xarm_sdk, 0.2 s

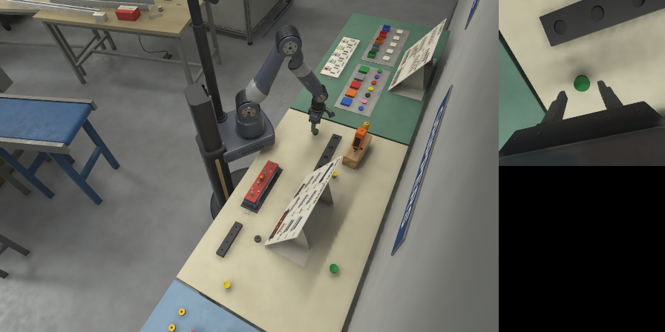R 389 -109 67, 0 0 -100, -79 -61 0, 61. Base. Camera -300 -1101 1356, 17 57 -81, 92 -39 -9
arm.set_servo_cartesian([389.3, -108.8, 67.5, 179.7, 0.0, -52.6])
arm.set_gripper_position(470)
base.move(0.0, 0.0, 0.0)

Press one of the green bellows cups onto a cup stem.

arm.set_servo_cartesian([389.9, -109.5, 65.7, 179.9, 0.0, -52.4])
base.move(0.0, 0.1, 0.0)
